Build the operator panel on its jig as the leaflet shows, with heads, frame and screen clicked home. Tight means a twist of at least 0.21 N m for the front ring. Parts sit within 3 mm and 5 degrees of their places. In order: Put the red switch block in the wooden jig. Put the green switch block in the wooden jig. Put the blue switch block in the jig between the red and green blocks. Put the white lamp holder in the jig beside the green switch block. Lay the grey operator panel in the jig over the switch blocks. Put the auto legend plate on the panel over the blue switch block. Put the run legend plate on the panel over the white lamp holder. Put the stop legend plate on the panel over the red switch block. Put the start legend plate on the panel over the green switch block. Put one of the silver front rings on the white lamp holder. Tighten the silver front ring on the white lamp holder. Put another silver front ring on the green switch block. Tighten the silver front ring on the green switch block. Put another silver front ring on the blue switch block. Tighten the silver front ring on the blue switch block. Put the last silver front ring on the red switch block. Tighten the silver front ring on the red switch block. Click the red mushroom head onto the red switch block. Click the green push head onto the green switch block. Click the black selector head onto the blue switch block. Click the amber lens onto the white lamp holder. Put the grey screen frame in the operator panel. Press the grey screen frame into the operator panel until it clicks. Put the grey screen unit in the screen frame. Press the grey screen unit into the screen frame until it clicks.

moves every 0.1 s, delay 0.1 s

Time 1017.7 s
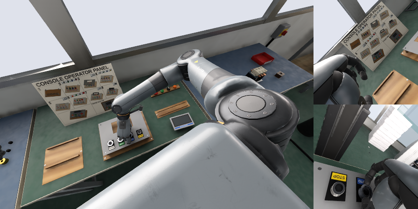C558 R458663300500600499483499401012t515527607i526567609m506544570r487540562e533570338 L366605258500600501513501401019t518479608i526430609m506456575r487460567e402512164 E467557

R500499503500540501500
R500499502500534501500i499482490m500500497r500501497e528503497
R500499500500533501500e542528485
R501499500500533501500t504515494i499483492m500500497
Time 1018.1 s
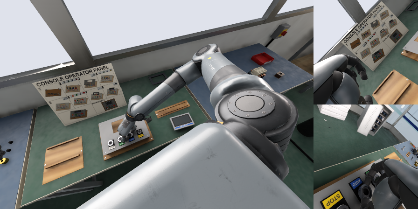C558 R459663301499600499427499431012t516527607i526567609m506544567r487541559e548567339 L366605258500600501513501401019t518479608i526430609m506456575r487460567e402512165 E467557

R502500500500533501500t503513495i499485493r500501499
R502500500501534500500t504514494i499484492m500501498
R501500499501541500500t503513494r500501499
R502500499501550500500t503512495i499485493
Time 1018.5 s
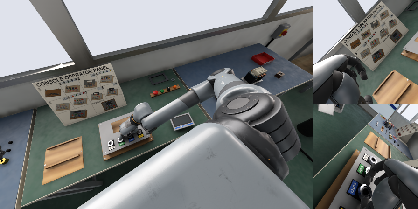C558 R459663300499600499405498468012t516527608i526566610m506544564r487542557e565585326 L366605258500600501513501401019t518479608i526430609m506456575r487460567e402512164 E467557

R502500500501555501500i499486493
R502500500502557501500t503510496i499488494
R502500499502558500500t501504499i500495498
R502500499501555499500t499500500i500501500e472534439
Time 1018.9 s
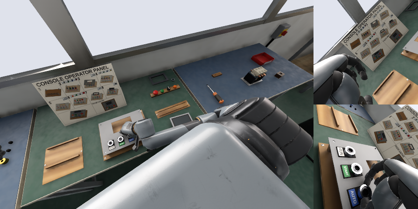C558 R459663301498600500414498551013t517526607i526566610m506545563r486543556e571608298 L366605258500600501513501401019t518479608i526430609m506456575r487460567e402512164 E467557

R500500499501519499500t499499500
R499500500501473499500t500498500i500501500
R499500502500448500500t500497500i500502500e523468556
R500500502499443500500t500496500i500503500
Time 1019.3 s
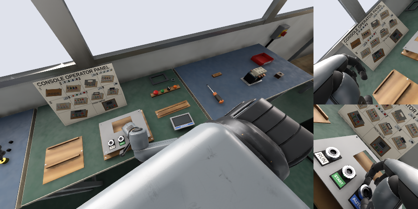C557 R460663302499600502430498571015t516525608i526568610m506545563r486543556e569614289 L366606258500600501513501401019t518479608i526430609m506456575r487460567e403512165 E467557

R499500500498443500500e502451570
R497499498498444500500t500499500
R496498499498450500500t500501500 L497501498
R497499500498458500500
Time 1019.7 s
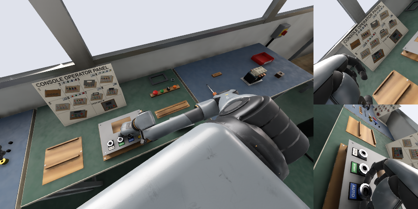C558 R459663300499600501400499494020t516521608i526570610m506545563r486543556e569594317 L366606258500600500513501401019t518479608i526430609m506456575r487460567e401512164 E467557

R499500501498461500500
R500500501499463500500 L502499501
R500499501499466500500t501500500m500499505r500499504
R499500499499466499500i500500499m500498507r500497506
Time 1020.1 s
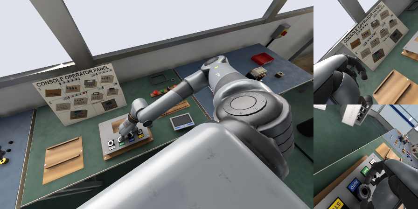C558 R459663301498600500417498444019t516522608i526570610m506545563r486543556e553572336 L366606258500600501513501401019t518479608i526430609m506456575r487460567e402512164 E467557

R498500498500462499500i500500499m500499507r500498506
R499500496499453499500
R500499496498445499500t501504500m500501505r500500505 L500500500
R501499496499442499500t501505500
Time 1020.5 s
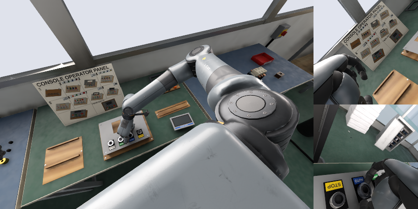C558 R459664301499600500468499405019t517522608i526571609m506543571r487540563e537568339 L366606258500600501513501401019t518479608i526430609m506456575r487460567e402512165 E467557

R500499497499442499500t500504500e447505488
R500500497500442499500
R500500497500459499500t500501500
R500500498500504499500t500501500e498500500
